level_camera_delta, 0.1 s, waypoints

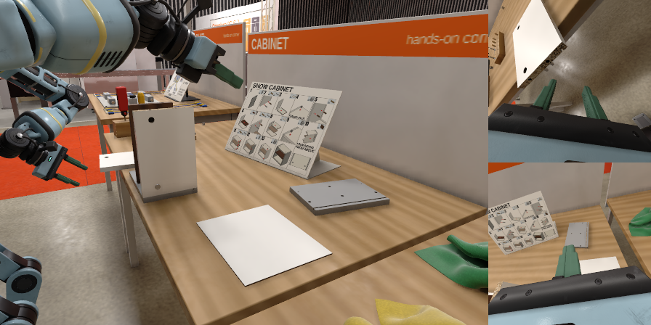R -17 55 646, 72 51 47, 54 0 -84, 0. L -548 392 976, 61 66 44, -20 67 -71, 50. Base. Camera 1139, 0 33 94, 100 -1 0

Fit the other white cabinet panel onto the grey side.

R499500500500500500500 L495498502514511497500 B500500500
